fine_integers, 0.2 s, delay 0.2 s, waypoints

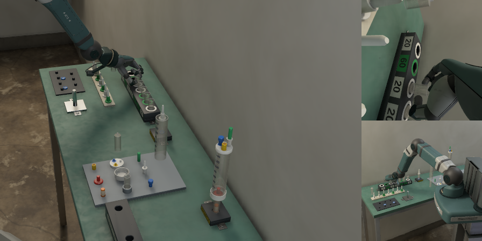R 421 -619 53, -16 -68 -71, 96 -29 6, 16, tips 17 25 107, 17 68 108, 6 44 69. Base. Camera -1209 -820 980, 83 2 -56, 6 -100 6
42091,-61885,5290,20454,14824,-7833,1557,1712,2538,10679,1711,6786,10777,642,4404,6929,0,0,0

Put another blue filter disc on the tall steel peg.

42260,-60426,8151,20454,14824,-7835,1381,1712,2639,10676,1710,6693,10779,642,4336,7399,123,0,2
